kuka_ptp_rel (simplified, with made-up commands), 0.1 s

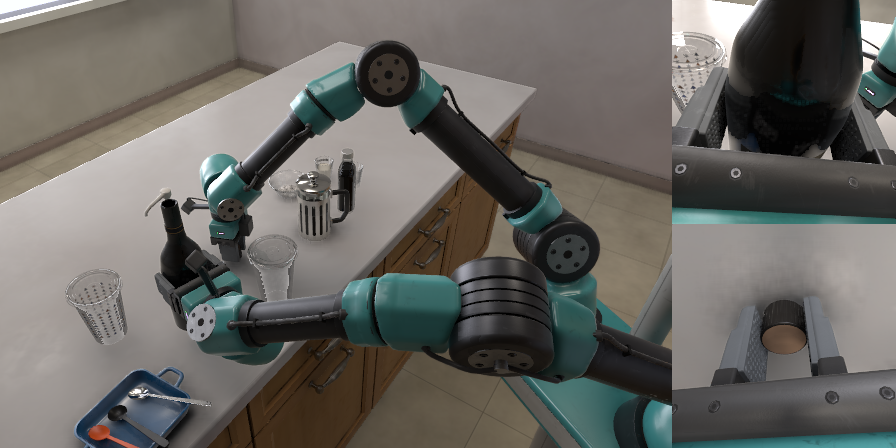R joints 22 34 92 -25 49 -151, 583 -562 25, -1 0 -100, -58 -82 1, 31. L joints -31 67 58 105 38 49, 705 -365 169, 34 -94 -1, -94 -34 0, 75. Camera 740 334 783, -33 -72 -61, -91 41 1

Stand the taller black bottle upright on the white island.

R: PTP_REL {A1 0.16, A2 0.26, A3 0.08, A4 -0.11, A5 -0.34, A6 0.03}
R: GRIP(0.0)
L: PTP_REL {A1 -0.01, A2 0.05, A3 -0.09, A4 -0.06, A5 -0.02, A6 0.07}
L: GRIP(65.4)
